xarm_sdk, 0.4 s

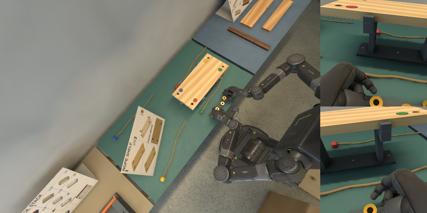R 478 -36 907, 27 59 -76, 91 -41 0, 17, tips 15 25 125, 15 70 125, 6 44 75, -10 41 66, -21 39 60. L 465 76 907, 28 -58 -77, -90 -44 0, 18, tips 15 -24 125, 15 -69 126, 7 -44 74, -10 -40 66, -21 -39 60. Base. Camera 415 537 2162, 30 -16 -94, -75 -65 -13
right.set_servo_cartesian([478.0, -36.5, 907.0, 180.0, -40.2, 65.6])
right.set_gripper_position(155)
right.move_thumb(15.2, 24.6, 124.6)
right.move_index(15.5, 70.0, 125.3)
right.move_middle(6.0, 44.0, 74.6)
right.move_ring(-10.1, 40.5, 65.8)
right.move_little(-21.4, 39.2, 59.6)
left.set_servo_cartesian([465.2, 75.6, 907.5, 180.0, -39.8, -64.0])
left.set_gripper_position(157)
left.move_thumb(14.8, -23.5, 124.9)
left.move_index(15.2, -69.0, 125.8)
left.move_middle(6.6, -43.6, 74.2)
left.move_ring(-9.8, -40.4, 66.2)
left.move_little(-21.3, -39.0, 59.9)
base.move(0.0, 0.0, 0.0)

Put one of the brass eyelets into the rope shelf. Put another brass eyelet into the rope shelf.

right.set_servo_cartesian([478.3, -35.6, 894.8, 180.1, -40.2, 63.0])
right.set_gripper_position(72)
right.move_thumb(15.3, 31.6, 124.6)
right.move_index(15.5, 63.0, 125.4)
right.move_middle(5.9, 44.1, 74.7)
right.move_ring(-10.2, 40.6, 66.6)
right.move_little(-21.2, 38.8, 59.4)
left.set_servo_cartesian([466.0, 75.6, 894.6, 179.7, -39.8, -61.5])
left.set_gripper_position(73)
left.move_thumb(14.8, -29.5, 124.8)
left.move_index(15.2, -62.8, 125.8)
left.move_middle(6.5, -43.0, 74.5)
left.move_ring(-9.8, -40.5, 66.2)
left.move_little(-21.9, -39.0, 59.2)
base.move(0.0, 0.2, 0.0)
